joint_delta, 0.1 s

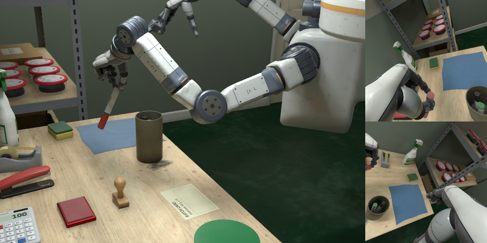R joints 123 6 -79 80 -95 99 -107, 438 63 399, 0 0 -100, 100 0 0, 96, tips 15 -12 123, 21 106 124, 4 106 125, -13 107 122, -28 104 102. L joints 62 39 -9 77 62 -97 -6, 546 279 276, 3 -24 -97, -94 32 -11, 5, tips 15 -32 124, 17 -58 125, 7 -45 62, -10 -43 56, -22 -42 51. Torso joints 655. Camera 12 1280 624, 29 -88 -38, -95 -32 2

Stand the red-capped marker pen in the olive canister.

L495477521548516464628495t500490498i500508497m500500500r500500500l500500500
